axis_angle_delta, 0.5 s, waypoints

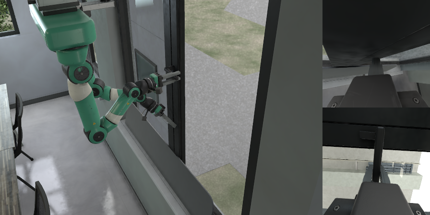R 453 -162 1467, 99 10 1, 0 -4 100, 18. L 471 -76 1130, 55 -50 -67, 0 -80 60, 0. Base. Camera -177 -1340 2101, 36 78 -52, 90 -44 -4

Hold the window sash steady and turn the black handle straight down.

right position: -0.7 0.9 -3.3; rotation: 1.00 0.01 0.00 22.5; gripper: 0.0
left position: 0.1 0.0 -0.1; rotation: 0.19 -0.19 0.96 0.1; gripper: 0.0
